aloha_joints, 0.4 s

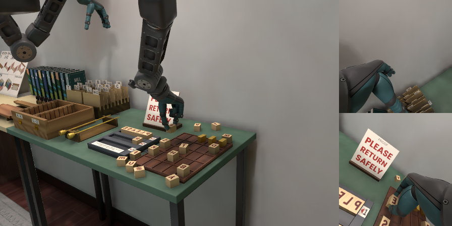R joints 29 77 -89 113 -12 -37 101, 343 -369 873, 0 0 -100, 100 -4 0, 13, tips 15 27 124, 15 66 125, 7 44 65, -10 41 57. L joints 25 13 -28 132 6 -114 33, 458 116 1211, 0 0 -100, -100 0 0, 96, tips 15 12 123, 21 -106 124, 4 -106 125, -13 -107 122. Torso joints 548. Camera -414 -1000 1235, 73 61 -31, 63 -78 -6
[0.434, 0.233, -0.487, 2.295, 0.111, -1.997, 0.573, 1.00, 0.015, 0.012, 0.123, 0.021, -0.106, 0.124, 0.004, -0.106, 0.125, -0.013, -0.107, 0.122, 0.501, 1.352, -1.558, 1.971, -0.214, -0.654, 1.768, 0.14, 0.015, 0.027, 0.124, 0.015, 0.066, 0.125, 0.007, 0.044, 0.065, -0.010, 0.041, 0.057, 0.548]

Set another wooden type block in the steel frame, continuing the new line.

[0.431, 0.234, -0.488, 2.295, 0.110, -1.992, 0.574, 1.00, 0.015, 0.012, 0.123, 0.021, -0.106, 0.124, 0.004, -0.106, 0.125, -0.013, -0.107, 0.122, 0.431, 1.287, -1.643, 2.118, -0.373, -0.879, 1.839, 0.00, 0.016, 0.038, 0.121, 0.017, 0.055, 0.122, 0.007, 0.044, 0.063, -0.010, 0.044, 0.055, 0.549]
